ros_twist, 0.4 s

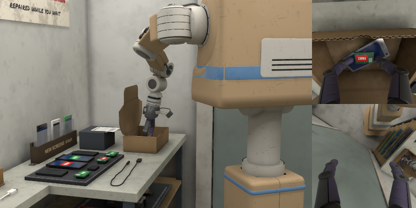R 334 -238 475, 0 0 -100, 0 100 0, 126, tips 0 -74 146, 0 74 147. L 503 234 31, 9 15 -98, -86 51 0, 54, tips 0 36 146, 0 -34 146. Base. Camera -994 628 398, 95 -27 -14, -28 -96 0

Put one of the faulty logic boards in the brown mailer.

right_twist: {linear: {x: 0.001, y: 0.000, z: 0.000}, angular: {x: 0.00, y: 0.00, z: 0.00}}
right_gripper: {position: 0.126}
right_thumb: {thumb_x: 0.000, thumb_y: 0.000, thumb_z: 0.000}
right_index: {index_x: 0.000, index_y: 0.000, index_z: 0.000}
left_twist: {linear: {x: 0.001, y: 0.000, z: 0.051}, angular: {x: 0.00, y: 0.00, z: 0.00}}
left_gripper: {position: 0.057}
left_thumb: {thumb_x: 0.000, thumb_y: 0.000, thumb_z: 0.000}
left_index: {index_x: 0.000, index_y: -0.003, index_z: 0.001}
cmd_vel: {linear: {x: 0.000, y: 0.000}, angular: {z: 0.000}}
